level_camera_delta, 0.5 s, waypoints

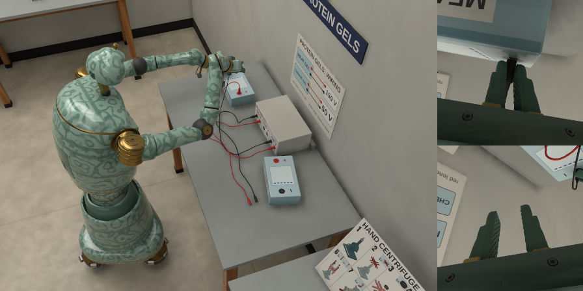R 84 1204 1476, 48 68 56, -88 34 34, 27. L 34 1411 1726, 86 51 7, -8 0 100, 10. Base. Camera 1495, -1 76 65, 100 1 0

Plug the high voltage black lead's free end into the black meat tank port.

R501501501500500500500 L500509500500500502490 B500500500
